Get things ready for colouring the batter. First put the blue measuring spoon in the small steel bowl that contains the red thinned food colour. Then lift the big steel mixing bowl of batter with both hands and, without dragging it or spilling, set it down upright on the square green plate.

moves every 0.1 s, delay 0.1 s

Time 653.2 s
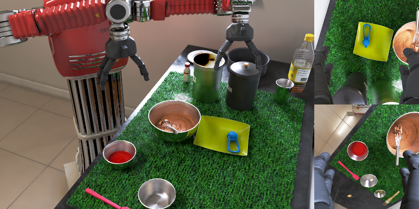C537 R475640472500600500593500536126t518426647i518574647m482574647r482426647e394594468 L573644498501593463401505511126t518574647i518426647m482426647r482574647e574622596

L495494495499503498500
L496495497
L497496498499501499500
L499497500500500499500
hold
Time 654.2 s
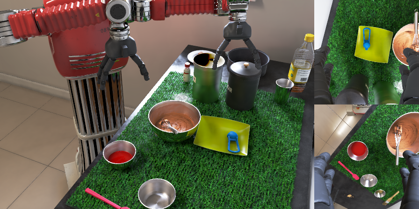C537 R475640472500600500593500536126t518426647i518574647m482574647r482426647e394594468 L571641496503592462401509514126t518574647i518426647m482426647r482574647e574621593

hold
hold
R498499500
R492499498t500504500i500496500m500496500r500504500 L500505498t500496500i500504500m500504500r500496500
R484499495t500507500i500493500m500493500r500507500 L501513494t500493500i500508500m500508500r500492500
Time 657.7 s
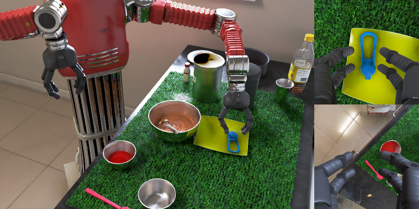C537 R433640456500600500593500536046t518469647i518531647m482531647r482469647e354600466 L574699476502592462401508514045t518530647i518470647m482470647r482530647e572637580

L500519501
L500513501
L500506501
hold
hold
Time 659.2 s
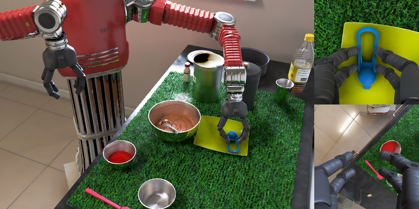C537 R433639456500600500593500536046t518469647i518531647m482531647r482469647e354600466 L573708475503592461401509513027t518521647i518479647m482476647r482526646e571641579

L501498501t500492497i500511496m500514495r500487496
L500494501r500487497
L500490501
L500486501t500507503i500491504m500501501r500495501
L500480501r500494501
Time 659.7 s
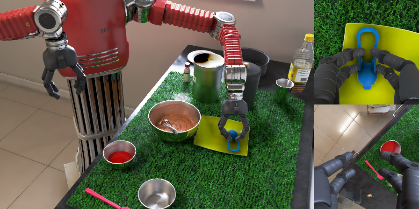C537 R433640456500600500593500536046t518469647i518531647m482531647r482469647e354600466 L574706476503592462401509513008t518514644i518489643m482478646r482525646e572641580

L499475501i500491503r500493500
L499473501m500504500r500493499e502488501
L500474501m500505499r500493499
L500478500m500506499r500493498
L499485501m500507498r500493498
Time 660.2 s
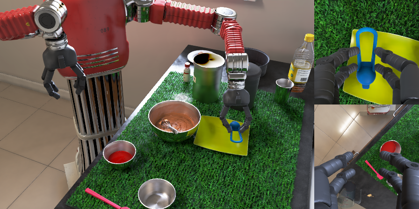C537 R433639456500600500593500536046t518469647i518531647m482531647r482469647e354600466 L574694476503592461401509513026t518521647i518479647m482475648r482523648e573636580

L500492500m500508498
Lm500509498r500492498
L500498501m500509497r500492497
Lm500510497
L500497501m500511497r500491497
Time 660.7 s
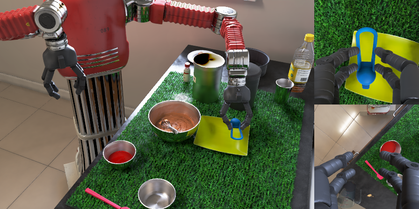C537 R433640456500600500593500536046t518469647i518531647m482531647r482469647e354600466 L574692476503592462401509513026t518521647i518479647m482476648r482523647e573635580

L500491500m500511497
L499484500r500490497
L494475499m500512497r500489497
L486471498499499500500m500512496
L471474494497498501500m500513496r500488496
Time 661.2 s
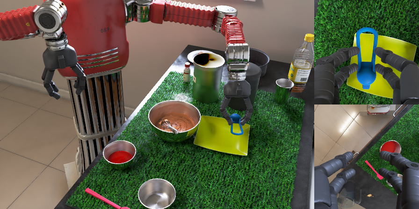C537 R433640456500600500593500536046t518469647i518531647m482531647r482469647e354600466 L572684475503592461401509513026t518521647i518479647m482476647r482523647e573633580

L458480490496497501500
L451484488495496501500m500513496
L449485488495495501500m500514496r500487496
L449485489495496501500
L448485488495496501500m500515495r500486496
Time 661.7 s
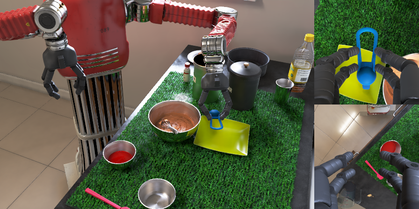C537 R433640456500600500593500536046t518469647i518531647m482531647r482469647e354600466 L550675469505589454400508505026t518521647i518479647m482477647r482524647e572632575

L449486488495496501500e493497474
L448487488494496501500m500516495r500485495
L448490488495495501500
L448494488495495501500m500516495r500484495
L447499488495496501500m500517495
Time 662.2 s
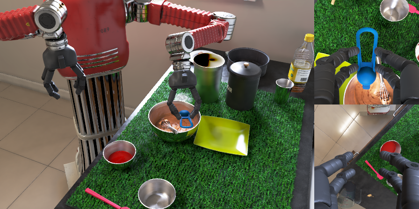C537 R433639456500600500593500536046t518469647i518531647m482531647r482469647e354600466 L523669462508584447400507497026t518521647i518479647m482477647r482524647e568632560

L448502488494496501500r500483495
L447504488494496501500m500517494r500483494
L447506487494496501500m500518494r500482494
L448507488495496501500
L449507488495496501500r500481494
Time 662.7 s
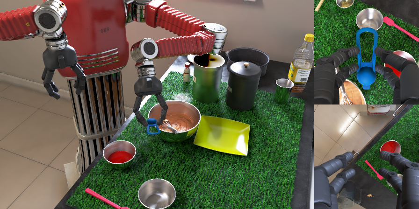C537 R433640456500600500593500536046t518469647i518531647m482531647r482469647e354600466 L495671454511579439401505489026t518521647i518479647m482477647r482523647e556636540

L449507488495496501500m500519494
L452507489495496501500
L462510492496496501500r500480493
L473514495497498500500m500520493
L487516498498499500500r500479493
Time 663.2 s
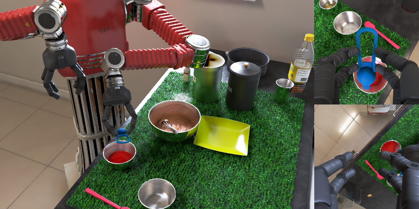C537 R433640456500600500593500536046t518469647i518531647m482531647r482469647e354600466 L472677448515574435402502481026t518521647i518479647m482477647r482523647e538642523

L495513500m500521493
L500507501
Lr500478492
L500499501m500522493
Lr500477492
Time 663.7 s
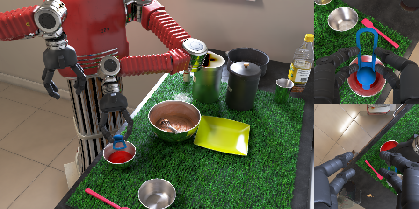C537 R433640456500600500593500536046t518469647i518531647m482531647r482469647e354600466 L470682448515573434402502480026t518521647i518479647m482477647r482523647e535645522

L500499501m500522492
L500504500
L500511500m500523492r500476491
L499519500
L500524500m500523491
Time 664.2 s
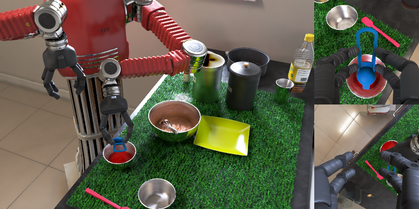C537 R433640456500600500593500536046t518469647i518531647m482531647r482469647e354600466 L470685447515573433402502480026t518521647i518479647m482477647r482523647e535646522

L500525500m500524491r500475491
L500522500t500498500i500502500m500514496r500486496
L499518501t500498499m500506498r500494498
L499513501t500495498i500506498m500509497r500491497
L500511501t500492497i500511496m500514495r500486495
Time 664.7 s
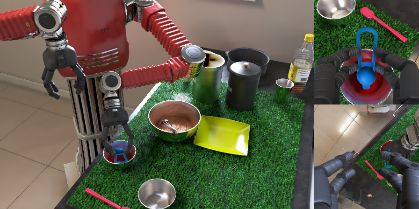C537 R433640456500600500593500536046t518469647i518531647m482531647r482469647e354600466 L470697447515573433402502480023t518519646i518481646m482476647r482524647e534653524

L500508501t500492498i500511496m500516495r500484495
L500504501t500499500i500503499m500511497r500489497
Lt500510502i500489502m500501499r500498499
Lt500516503i500481504m500495500r500504500
Lt500513502m500494500r500505500
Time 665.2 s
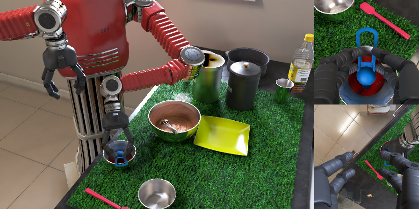C537 R433640456500600500593500536046t518469647i518531647m482531647r482469647e354600466 L470701447515573433402502480018t518519646i518484644m482476647r482524647e534655525

Lm500495500r500505500
Lt500503500i500496500r500503500
Lm500499500r500501500
hold
Lm500501500
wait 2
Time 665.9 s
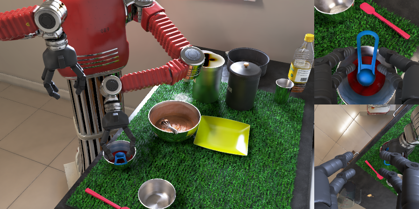C537 R433640456500600500593500536046t518469647i518531647m482531647r482469647e354600466 L470701447515573434402502480042t518529647i518471647m482471647r482529647e534655525

R504501504500501498500 L499491502
R509505507500502496500 L499482504
R513509511500504495500 L500470507
R518513514501505493500e501506498 L503465511501500501500t500501500i500499500m500499500r500501500
R523516517501506491500e501509497 L514465517503500504500t500502500i500498500m500498500r500502500
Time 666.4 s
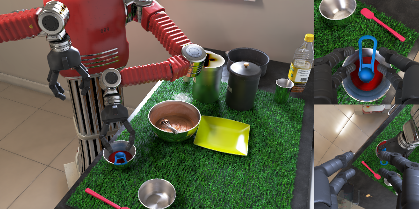C537 R437643459506600500594495532046t518469647i518531647m482531647r482469647e354601465 L470692449514573434402502481042t518529647i518471647m482471647r482529647e535652524

R526519519501506489500e502510497 L527469523506500508500
R530522522501507488500 L538474528508501511500
R531523523501508487500 L544480530509501513500
R532523523501508486500 L547482531509501514500
R532522523501508486500 L547484531509501514500
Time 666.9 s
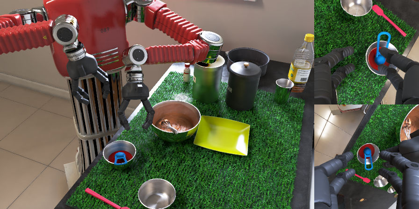C537 R453654469526597500595474520046t518469647i518531647m482531647r482469647e356607464 L487679462500582443403487481046t518531647i518469647m482469647r482531647e552644538

R532523523502508487500 L547487531510501514500e535487556
R532524524502508487500 L548491531510501514500e530487558
R532524523501508487500 L549495531510501514500
R531524524501508487500 L549499532510502514500
R531523523501508487500 L548503532510502514500
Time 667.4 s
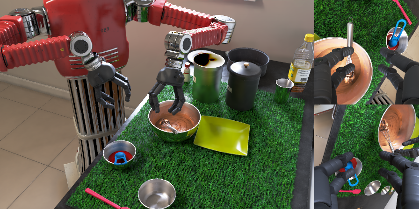C537 R470667481547588497588453505046t518469647i518531647m482531647r482469647e362616461 L511675479477588458408466479046t518531647i518469647m482469647r482531647e569639568

R531523522501508487500 L546508531510501514500
R529522521501507487500 L545511530510501513500
R528521520501507488500e522529501 L545511529510501513500
R523517517501506490500 L539509526508501512500
R519513514501505492500 L532507522507501510500
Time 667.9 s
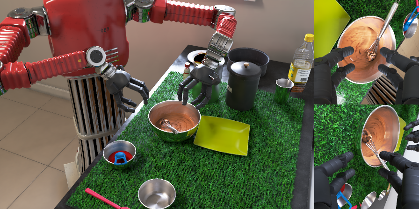C537 R486679492565576492576435493046t518469647i518531647m482531647r482469647e374631461 L534680495455585473419448473046t518531647i518469647m482469647r482531647e573636591

R513509510500503494500 L523505516505501507500
R509505507500502496500 L515503510503501504500
R504503504 L508502506502500502500
hold
hold
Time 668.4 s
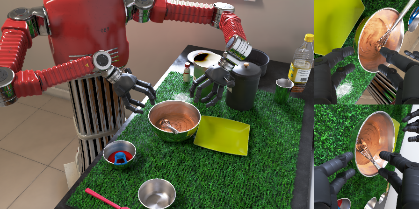C537 R492683496570571489570429489046t518469647i518531647m482531647r482469647e379640462 L544682502446582479424442470046t518531647i518469647m482469647r482531647e573636596

hold
hold
R501507500 L498506500
R503515500 L497515499
R504524500 L495524498
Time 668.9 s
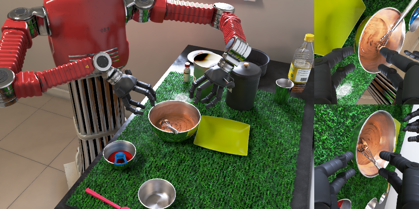C537 R492685496570571489570429489046t518469647i518531647m482531647r482469647e379641462 L543684502446582479424442470046t518531647i518469647m482469647r482531647e573636596

R505528499 L495529498
R505529500e504518505 L494529499
R504525500e504514504 L495525499500500499500
R503519500 L496519499
R502513500 L497513499e500501497
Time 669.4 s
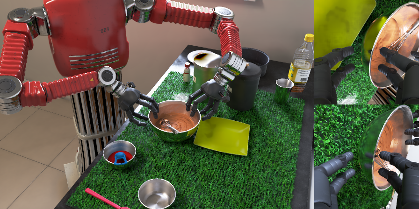C537 R495700495570571489570429489046t518469647i518531647m482531647r482469647e381650464 L541699500447582479423443470046t518531647i518469647m482469647r482531647e573641595

R501506501 L499506500500500500500
hold
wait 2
Rt500502500i500498500m500498500r500502500 Lt500498500i500502500m500502500r500498500
Rt500505500i500495500m500495500r500505500 Lt500494500i500505500m500505500r500495500
Rt500505500 Lm500505500r500495500
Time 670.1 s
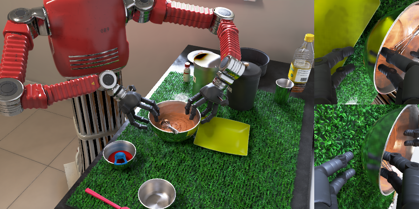C537 R495702495570571489570429489045t518469647i518531647m482531647r482469647e381652465 L540702500447582479423443470045t518531647i518469647m482469647r482531647e573641594

Rt500505500i500495500m500495500r500505500 Lt500494500i500505500m500505500r500494500
R500499500t500505500i500495500m500495500r500505500 Lt500494500i500505500m500505500r500495500
Rt500505500i500495500m500495500r500505500 Lt500494500i500505500m500505500r500494500
Rt500505500i500495500m500495500r500505500 Lt500494500i500505500m500505500r500494500
Rt500505500i500495500m500495500r500505500 Lt500494500i500505500m500505500r500494500
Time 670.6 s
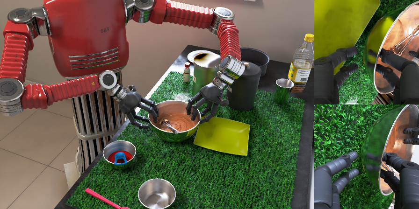C537 R496702495570571489570429489030t518478647i518523647m482523647r482477647e381652465 L540701500447582479423443470028t518521647i518477646m482477647r482523647e573641594

Rt500505500i500495500m500495500r500505500 Lt500494500i500505500m500505500r500494500
Rt500505500i500495500m500495500r500505500 Lt500494500i500505500m500506500r500494500
Rt500505500i500495500m500495500r500505500 Lt500494500i500505500m500506500r500494500
Rt500505500i500495500m500495500r500505500 Lt500494500i500505500m500506500r500494500
Rt500505500i500495500m500495500r500505500 Lt500494500i500505500m500506500r500494500
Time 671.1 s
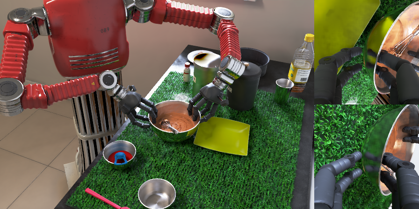C537 R496702495570571489570429489015t518485647i518516647m482516647r482484647e381652465 L540701500447582479423443470011t518511647i518484647m482485647r482514647e573641594

Rt500505500i500495500m500495500r500505500 Lt500499500i500505500m500506500r500494500
Rt500505500i500495500m500495500r500505500 Lt500500499i500505500m500506500r500494500
Rt500505500i500495500m500495500r500505500 Li500505500m500506500r500495500
Rt500501500i500495500m500499500r500505500 Li500505500m500501499r500499499
Rt500502499i500498499m500498499 Lt500498499i500501499m500503498r500496498
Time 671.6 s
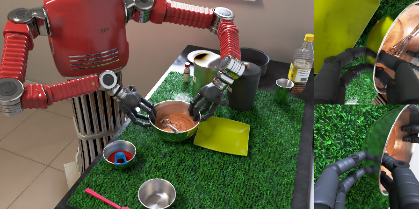C537 R496702495570571489570429489002t518492647i518510647m482510647r482491647e381652465 L540701500447582479423443470003t518510647i518491647m482492648r482508648e573641594

Rt500513493i500483491m500482491r500515492 Lt500487495i500515492m500518491r500480490
Rt500523487i500468480m500468481r500529481 Lt500477488i500529481m500533480r500466479
Rt500529481i500460471m500459471r500538471 Lt500471482i500538472m500541470r500458468
Ri500460471 Lt500473482i500537473r500459469
R499497501t500527483r500536473 Li500536474
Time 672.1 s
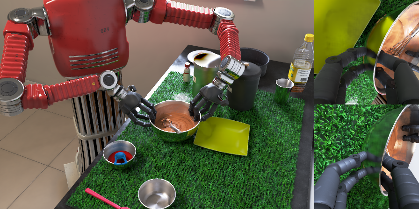C537 R496703495570571490570430489000t519495646i518508646m482509646r482494646e382652465 L540702500447582479423443470000t518507646i518494645m482494646r482506647e573641594

R499494500t500526483 L500495501m500539471
R499490500 L500491501
R499486500 L500487501
R499484501 L500485501
R499481501 L500483501
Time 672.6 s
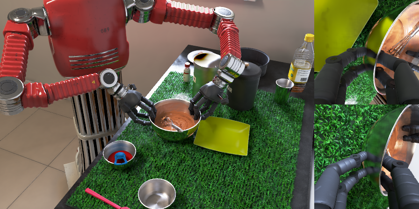C537 R496700495569572490571430489000t519495645i518508646m482508646r482494646e382650465 L540699500447582480423443470000t518507646i518494645m482494646r482506647e573640594

R499481501 L500483501
R499485501 L500485501
R499489501499501498500 L500489501
R499492501 L500493501
hold
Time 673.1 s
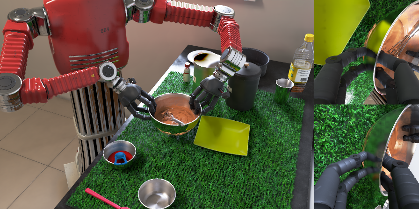C537 R496693495569572489571430489000t519495645i518508646m482508646r482494646e382647464 L540693500447582480423443470000t518507646i518494645m482494646r482506647e573639594

hold
hold
R502497500 L504498500
R506497499 L508498500
R511497498 L513498499
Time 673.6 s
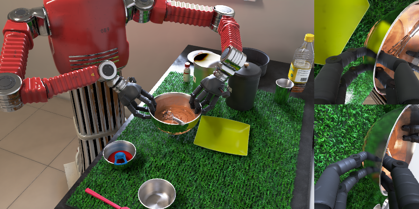C537 R496693495569571489571430489000t519495645i518508646m482508646r482494646e383646464 L540692500447582480423443470000t518507646i518494645m482494646r482506647e573638594

R515497498e513498502 L517498498
R520497497t499525484m500460470r500537472 L521498497
R524497497 L526498497
R529497496 L530498496
R531496495 L533498495
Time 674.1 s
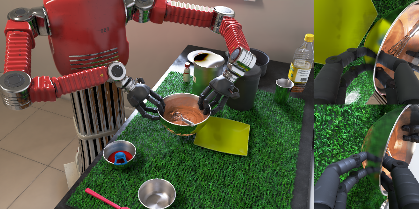C537 R506693494569571489571430489000t518495645i518508646m482509646r482494646e391645465 L550692499447582480423443470000t518507646i518494645m482494646r482506647e573639592

R532496495 L534498495
R533496495 L535498495
R534496495e527496509 L535498496
R534496494 L535497495
R533496495 L534497495
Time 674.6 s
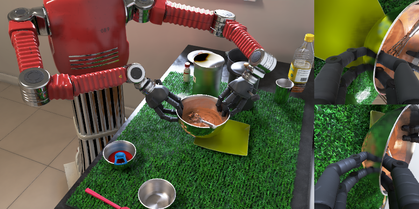C537 R523693491569572489571430489000t518495645i518508646m482509646r482494646e406644469 L568692496447582480423443470000t518507646i518494645m482494646r482506647e572640585

R531496495 L532498495
R528497495 L530498496
R524498496 L525500497
R517503498 L518504498
R509507499 L510508500
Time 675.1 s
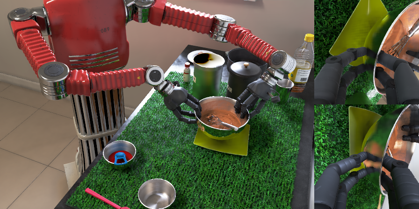C537 R540693488569572489571430489000t518495645i518508646m482509646r482494646e419643476 L584693493447582480424443470000t518507646i518494645m482494646r482506647e570641574

R503507500 L504508501
R500505501 L501506501
L500503501
R499499501
hold
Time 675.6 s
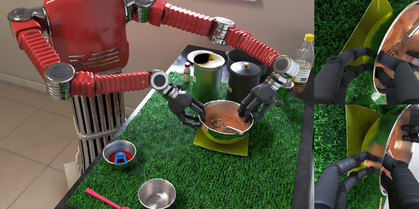C537 R542697488569572489571430489000t518495645i518508646m482509646r482494646e422645478 L587697492447582480423443470000t518507646i518494645m482494646r482506647e569642571

Rt500525485i500460470
hold
R498499500 L499500501
R498501501 L499502501
R498503501 L499504502
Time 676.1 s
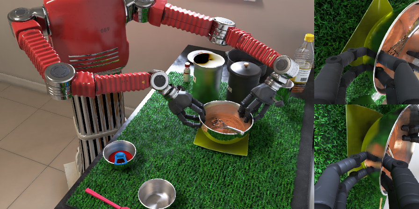C537 R542697488569572489571430489000t519495645i518508646m482509646r482494646e422646478 L587697492447582480423443470000t518507646i518494645m482494646r482506647e569642570

R499504501e500503500 L500504502i500535475m500539472r500459468
R499503501 L500504502
R498502501 L499503501
L499501501
hold
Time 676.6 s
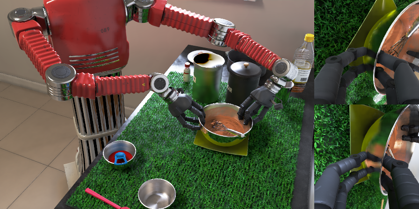C537 R542701488569572489571430489000t519495645i518508646m482509646r482494646e422647479 L587700493447582480423443470000t518507646i518494645m482494646r482506647e569644570

R499497500
hold
R499498500t500519490i500468479m500467479r500529481 Lt500479487i500528483m500531481r500467478
Rt500507497i500488495m500488495r500511495 Lt500492496i500510495m500511495r500487494
Rt500499500i500500501m500500501r500499500 Lt500501500i500500501m500500501r500500501
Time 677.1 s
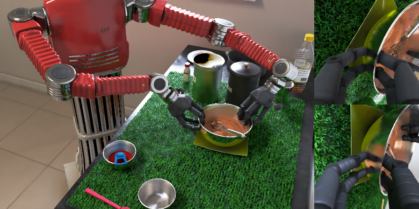C537 R542701488569571489571430489000t519495646i518508646m482509646r482494646e422647479 L587701493447582480423443470000t518507646i518494645m482494646r482506647e569644570

Ri500501500m500501500 Li500499500m500499500r500501500
Rt500500499
Ri500501499m500500499r500500499 Lt500500499i500499499m500499499
Rt500499499i500503499m500502499r500498499 Lt500502500i500497500m500497500r500501499
R500499501500500500500t500493500i500507499m500507499r500492500 Lt500507500i500492501m500492500r500507499
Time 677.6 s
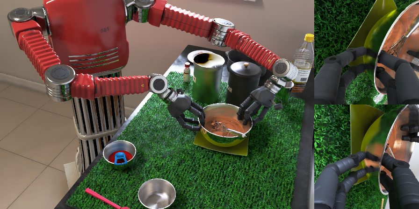C537 R542701488570571489570429489003t519492646i518510647m482511647r482492646e421647478 L587701493447582479423443470002t518510646i518492645m482492646r482509648e569644570

Rt500488500i500509500m500511499r500488500 Lt500511500i500488501m500488500r500513498
Rt500486500i500511500m500511500r500487501 Lt500512500i500487501m500488500r500514499
Rt500488501i500511501m500511501r500488501 Lt500511500i500487500m500488500r500512500
Li500492500
Rm500504500r500495500 Lm500495500
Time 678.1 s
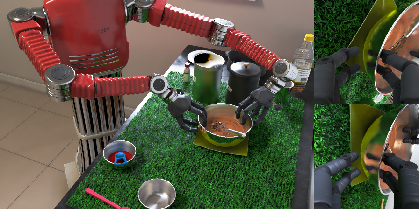C537 R542701488570571489570429489029t519477646i518522646m482523646r482478646e421647479 L587701493447582479423443470030t518523646i518478647m482478646r482523646e569644570

Rt500499500i500502500
R499497501 L500497501t500502500i500498500m500497500r500502500
R498493501t500496500i500504500m500504500r500496500 L500493501t500505500i500494500m500494500r500506500
R497487501t500493500i500507500m500507500r500494500 L501487501t500506500i500493500m500494500r500507500
R497483501t500494500i500506500m500506500r500494500 L502482502i500495500r500505500
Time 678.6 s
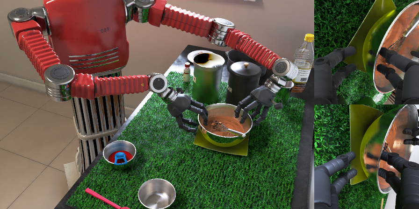C537 R542699488570571489570429489041t519471647i518528647m482528646r482472646e421647478 L587699493447582479424443470044t518530646i518471646m482470646r482529646e569643570

R496480501 L503479502
R495476502 L504476503
R494472502t500499500i500502500m500502500r500498500 L505472503t500502500i500498500m500498500r500502500
R492468502t500496500i500505500m500505500r500495500e494481492 L506467504t500505500i500494500m500494500r500505500
R489464503t500492500i500508500m500508500r500492500e492478491 L508463504t500508500i500491500m500491500r500509500
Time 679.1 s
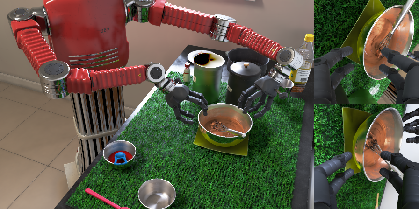C537 R539688488570571489570429489051t519466647i518534647m482533646r482466646e419642475 L589687494447582479423443470052t518534646i518466646m482467646r482533646e570639571

R485465503t500490500i500510500m500510500r500490500e488480490 L511464505t500510500i500489500m500489500r500511500
R482468504t500489500i500511500m500511500r500489500e486483490 L513466506t500510500i500489500m500489500r500511500
R482472503 L513470505t500507500
R485477503m500505500r500495500 L510475504i500496500
R489483503 L508481504
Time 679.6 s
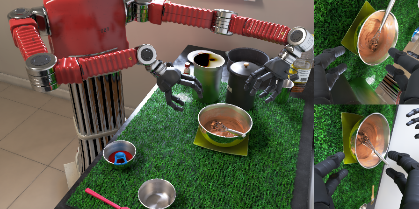C537 R531671489570570489570429489078t519453647i518547647m482547647r482453647e413632470 L595670496447582479424443470078t518547646i518453647m482453647r482547647e570631568

R492488502 L506486503
R496493502
hold
hold
L500498502
hold
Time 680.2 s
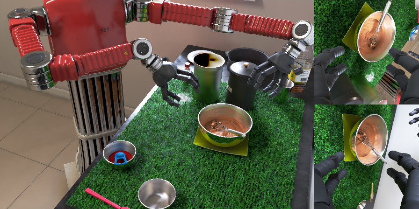C537 R529668490570571489570429489079t519452647i518547647m482548647r482452647e410629469 L597666497447582479423443470079t518548646i518452647m482452646r482548646e570628565

hold
hold
hold
hold
hold
